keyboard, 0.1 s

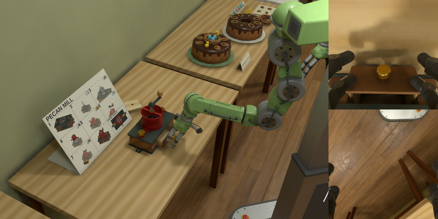R 743 996 1479, 0 100 0, -97 0 -23, 126, tips 18 -74 147, 18 74 147, -18 74 147, -18 -74 147. L 67 1212 1244, -29 95 15, -48 0 -88, 84, tips 18 53 147, 18 -47 147, -18 -47 147, -18 48 147. Base. Camera 2078, 1 64 77, 100 -1 0

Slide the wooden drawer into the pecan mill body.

L> a1 thumb 0 -1 0 middle 0 -1 0
